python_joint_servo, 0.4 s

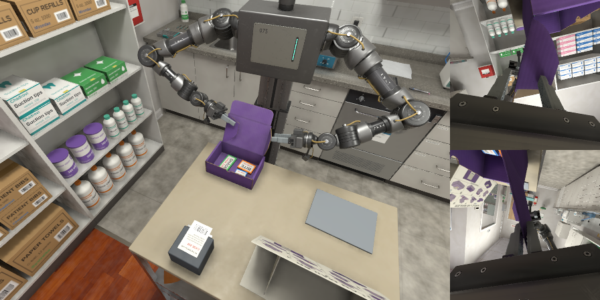R joints 52 61 -113 130 15 3 13, 331 -114 176, 25 94 -23, -90 13 -43, 8. L joints 44 55 -84 118 -15 19 17, 362 92 176, -2 -97 -23, 90 -12 43, 51. Torso joints 901. Base. Camera 1163 140 895, -65 -23 -72, -34 94 1
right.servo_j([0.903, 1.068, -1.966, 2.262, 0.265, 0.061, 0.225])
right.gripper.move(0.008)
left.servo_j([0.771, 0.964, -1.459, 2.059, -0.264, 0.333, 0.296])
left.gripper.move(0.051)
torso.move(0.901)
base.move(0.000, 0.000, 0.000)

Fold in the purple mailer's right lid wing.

right.servo_j([0.903, 1.062, -1.965, 2.264, 0.265, 0.053, 0.228])
right.gripper.move(0.000)
left.servo_j([0.770, 0.834, -1.453, 2.082, -0.281, 0.183, 0.324])
left.gripper.move(0.050)
